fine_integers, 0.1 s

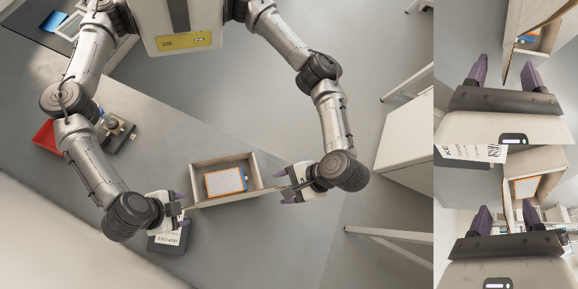R 695 -84 987, -1 47 -89, -100 -2 0, 59. L 686 215 987, 0 -47 -88, -100 -2 1, 64. Base. Camera 723 7 1570, -32 7 -95, 17 98 1
69482,-8409,98700,-19747,19303,4867,5862,68638,21519,98721,19719,-19208,4861,6402,0,0,0

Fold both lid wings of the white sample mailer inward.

69509,-7998,98100,-19747,19303,4867,1862,68736,21173,98121,19721,-19205,4873,2402,-1,-7,5
